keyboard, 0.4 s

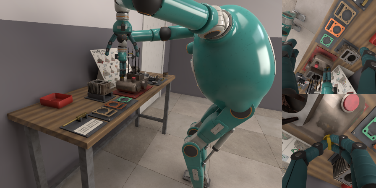R -116 256 1104, 0 100 0, 24 0 -97, 2, tips 0 -9 145, 12 9 146, -12 10 146. L -87 90 849, 0 100 1, -100 0 -9, 126, tips 0 75 145, 12 -74 147, -12 -74 147. Base. Camera 1063, 1 33 94, 100 -4 0

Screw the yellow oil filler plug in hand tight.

R> e8 x2
